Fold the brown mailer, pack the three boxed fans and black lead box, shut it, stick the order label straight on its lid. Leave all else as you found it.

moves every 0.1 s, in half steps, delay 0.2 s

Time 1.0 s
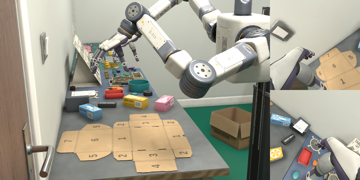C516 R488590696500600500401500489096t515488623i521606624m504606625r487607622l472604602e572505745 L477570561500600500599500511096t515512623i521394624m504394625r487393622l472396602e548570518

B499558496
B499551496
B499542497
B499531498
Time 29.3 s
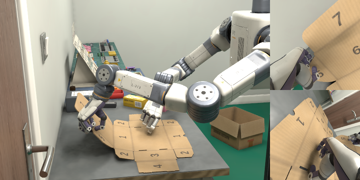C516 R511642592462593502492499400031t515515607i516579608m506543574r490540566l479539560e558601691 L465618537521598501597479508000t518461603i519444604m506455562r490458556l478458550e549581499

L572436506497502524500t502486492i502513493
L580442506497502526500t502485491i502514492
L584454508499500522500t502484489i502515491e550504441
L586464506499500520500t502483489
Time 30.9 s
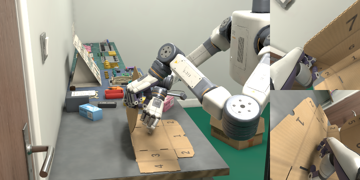C516 R511642592462593502492499400031t514515607i516579608m506543574r490540566l479539560e558600691 L491601539500600500600500508000t518460606i519445607m506455562r490458556l478458550e566583479

L440514500502500486500t500505500i500496499
L452516499500500490500t500502500i500499499
L458514495500500492500t500503500i500498500
L464510489500500494500t500508500i499493501m500501502r500501502l500501501
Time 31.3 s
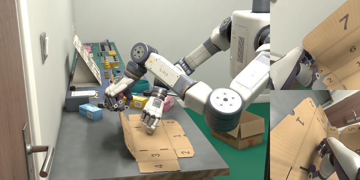C516 R511642592462593502492499400031t514515607i516579608m506543574r490540566l479539560e558600691 L481603539509600501599491508000t518463606i519443606m506455562r490458556l478458550e558581486

L469502477500500496500t500509500i499492501m500502507r500501504l500501503
Ri500498502 L473496463t500508500i499492501m500502507l501503504
Rt503500502 L481488445500500504500t500506501i499494501m500501507r500501506l501502505
L502488442500500508500t499506500i499493500m500500505l500501503
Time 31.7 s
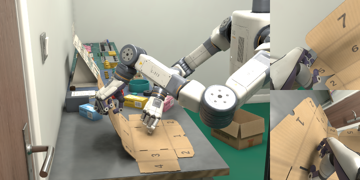C516 R511642592462593502492499400031t514515607i516579608m506543574r490540566l479539560e558600691 L476603535512599501599488507010t517471606i518435607m506457568r490459559l478460553e556580487

L547496459500504512500i499496500m500499504r500500504l500500502
Rt503501502 L592506487500508514500t499505500i499495500r500500502l500500502e578514432
R498526506 L624514503500510514500r500500502l501501502e596514427
L630520516500510514500t500505500i500496500m500500501r500500502l501500502e596510437
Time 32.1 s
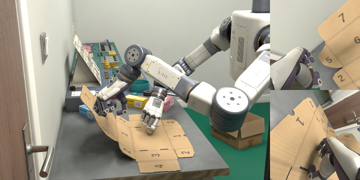C516 R511642592462593502492499400031t514515608i516579608m506543574r490540566l479539560e558601691 L485602526504600500600496505020t517477606i517429607m506456573r490459564l478461557e567581477

R498524506 L625534531500512512500r500500502e589510450
L615548545502516510500t500503500i500497500l500500501
L598562563502520508500l500500501
Rt504501502i501499501 L588572574502524506500t499502500i499498500
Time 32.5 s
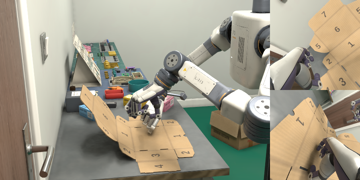C516 R511642592462593502492499400031t514515608i516579608m506543574r490540566l479539560e558600691 L513609533493600500600507494027t517482607i517424608m506456574r490459566l479461559e585583466

L580580582502526504500
L578582584502526504500t499502501i499498501
Ri500499501 L578580584500524504500
L576574582500520502500
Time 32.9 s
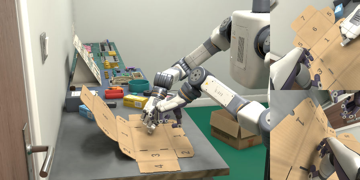C516 R511642592462593502492499400031t515515608i516579608m506543574r490540566l479539560e558600691 L528623548489599502597511479030t516484607i516422608m506456574r490459566l479461559e593592468

L572564582502512502500
L558552570
L533528541
Le496508510
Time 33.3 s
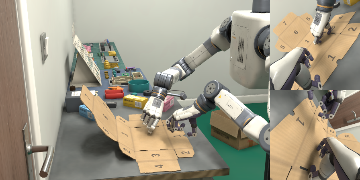C516 R511642592462593502492499400031t514515608i516579608m506543574r490540566l479539560e558600691 L544636566487599504594513470031t515485608i516421609m506456574r490459566l479461559e599605477

hold
hold
L496518500
L494532500500498498500
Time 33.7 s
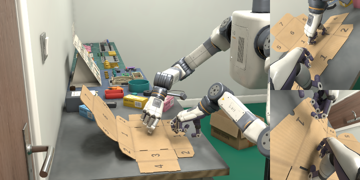C516 R511642592462593502492499400031t514515608i516579608m506543574r490540566l479539560e558600691 L545637566488599504595513470031t515485608i516421609m506456574r490459566l479461559e598606478

L494536500
L494528500
L490518500
Ri500498501 L482510498
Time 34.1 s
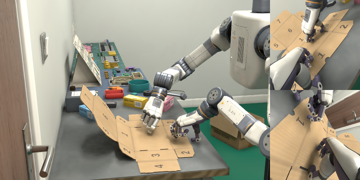C516 R511642592462593502492499400031t514515608i516579608m506543574r490540566l479539560e558600691 L544642566488599504595513471031t515485607i516421609m506456574r490459566l479461559e600607478

Rt504500502 L474510497
L474510497t501500501
R498526504 L480510497
hold
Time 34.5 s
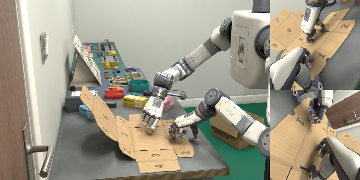C516 R511642592462592502492499400031t514515608i516579608m506543574r490540566l479539560e558600691 L542642566489599504595512471033t517487608i516421609m506456574r490459566l479461559e599607479

L486508498
L486500498t498497500
L486482500
L484462500t497496499
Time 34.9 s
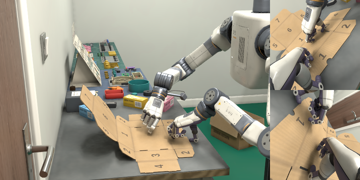C516 R511642592462592502492499400031t514515607i516579608m506543574r490540566l479539560e558601691 L542642566489599504595511471034t518488609i516421609m506456574r490459566l479461559e598607479

L472444499t497495498
L458436497500498502500t497494497
L446446493500484502500t500499499e450494517
L440458486500472502500t501498499i500503499
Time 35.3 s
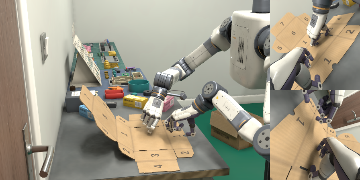C516 R511642592462593502492499400031t515515607i516579608m506543574r490540566l479539560e558601691 L537632566488599504595512472030t515483607i516421609m506456574r490459566l479461559e593606479

L452480487500470500500i501504498r500500499
L468496489500478498500t501497499i500504499r500501500
L480508491498482496500
L484510492498484496500t501492498i501507498m500500497r500500498l500499498
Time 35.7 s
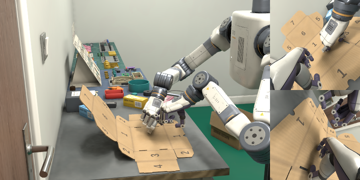C516 R511642592462593502492499400031t515515607i516579608m506543574r490540566l479539560e558601691 L528627563488599501599513490025t516481606i516425607m506456574r490460566l479461559e586607484

L490510494500486494500t501497500i501505500m499500500r500499500l501500500
L494510496500490494500t501498501i501504501m500500501l500500501
L500510496500492492500i500503501r500500501
L502510498500492492500t500498501i500504501
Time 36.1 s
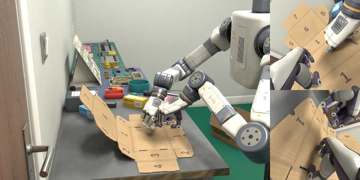C516 R511642592462593502492499400031t515515607i516579608m506543574r490540566l479539560e558601691 L527628562491600500600509499018t517477606i517431608m506456574r490459566l479461560e585609487

L502508498500492492500t500497500i500505500
L502508500498492494500t501491500i501505500
L502506500498494496500t501496500i501505500
L502506500500496496500t500492500i500505500
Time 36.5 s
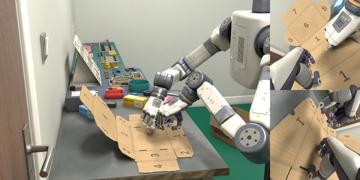C516 R511642592462593502492499400031t515515607i516579608m506543574r490540566l479539560e558601691 L528630561496600500600504504012t517473607i518436608m506456574r490460566l478461560e584610489

L504504498500496496500t500494499i500505500
L504504500500496496500t500499498i501504498m500500499r500500499l500500499
L504504500500498496500t501495496i502509495m500500497r500500497l501500497
L502504500500498496500t500499500i501504500m499500500r499500500l501500500
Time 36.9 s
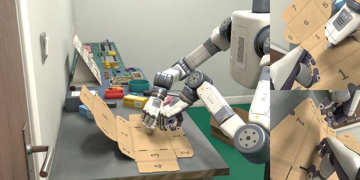C516 R511642592462593502492499400031t515515607i516579608m506543574r490540566l479539560e558601691 L530630561498600500600502508002t518465606i518441607m506456574r490460566l478461560e584611490

Ri501498501 L500504500i500502502m500500501r500500501l500500501
Lt499499502i499501503m500500502r500500502
L498502500t500497501i500504501
Lt500496500
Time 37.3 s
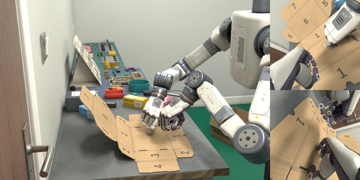C516 R511642592462593502492499400031t515515607i516579608m506543574r490540566l479539560e558601691 L530631561500600500600500508000t517464606i519446608m506457574r490460566l478461560e585611491

Lt500496500
Lt500496500
L496502500t500498500i500501499
Lt500498499i500503498m500500498r500500498l501500498
Lm500500497r500500497l501500497
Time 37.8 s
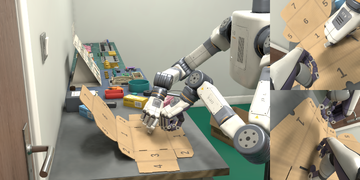C516 R511642592462593502492499400031t515515607i516579608m506543574r490540566l479539560e558601691 L530631561500600500600500508000t517460607i519448608m506457573r490460565l479461559e585611491

Li501503498m500500497r500500497
L496500500m500500497r500500497l500500498
Lm500500497r500499498l500499498
Lr500499498
hold
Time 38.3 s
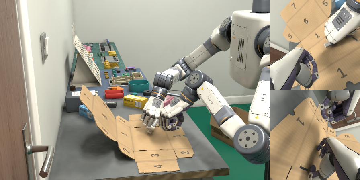C516 R511642592462593502492499400031t515515607i516579608m506543574r490540566l479539560e558601691 L530630561500600500600500508000t517460607i520449608m506456569r490459562l479460556e584611491

Lm500500499
Le510512510
L498502502e531534531
Rt505501502 Le551552549
R500524504 Le558556562
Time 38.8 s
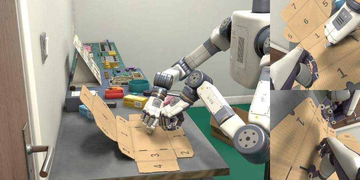C516 R511642592462593502492499400031t515515607i516579608m506543574r490540566l479539560e558601691 L530630561500600500600500508000t517460607i520449608m507456568r490459561l479460555e587614493

Lt500499499e558552568
Rt504501502 Le556548574
Li500502499e556542580
Le556536586
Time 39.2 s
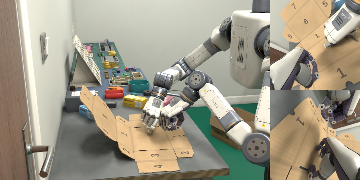C516 R511642592462593502492499400031t515515607i516579608m506543574r490540566l479539560e558600691 L530630562500600500600500508000t517460606i520449608m507456568r490459561l479460555e599625507

Le550528583
Le532516555
L496502498
hold
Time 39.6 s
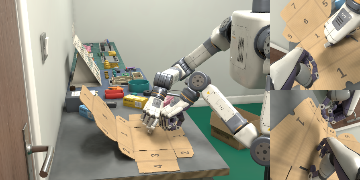C516 R511642592462593502492499400031t515515607i516579608m506543574r490540566l479539560e558601691 L531630562500600500600500508000t517461606i519449608m507456568r490459561l479460555e608630522

hold
hold
hold
Le481492469
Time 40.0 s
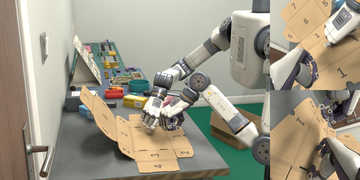C516 R511642592462593502492499400031t515515607i516579608m506543574r490540566l479539560e558600691 L530630561500600500600500508000t517461606i519449608m507456568r490459561l479460555e608630522

Ri500498502 Le460480431
L496502500e444468410
Le442460412
Le442454418
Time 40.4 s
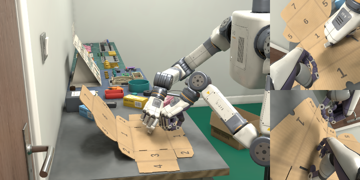C516 R511642592462593502492499400031t515515608i516579608m506543574r490540566l479539560e558601691 L530630561499600499600501508000t517461606i519449608m507456568r490459561l479460555e602627511

Le440448424
Le440442430
Le442440438
Le443436446
